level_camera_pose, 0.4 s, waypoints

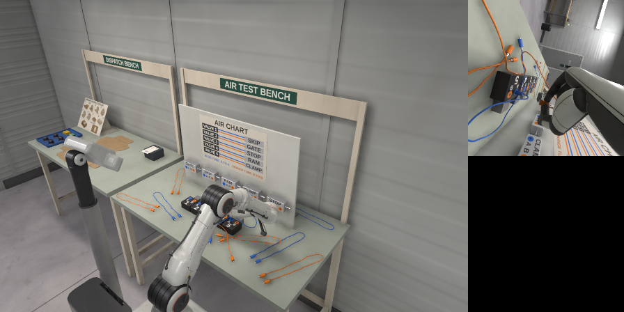R -11 1058 1425, -7 42 90, -100 -4 -6, 0, tips 26 51 154, 26 79 156, 9 64 89, -14 61 80, -31 59 72. Base. Camera 2063, -1 46 89, 100 2 0
R497765606493542590400496494000t500500500i500500500m500500500r500500500l500500500 B500500500

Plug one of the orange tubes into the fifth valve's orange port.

R497767609496536593400491500000t502521489i504481488r500500499
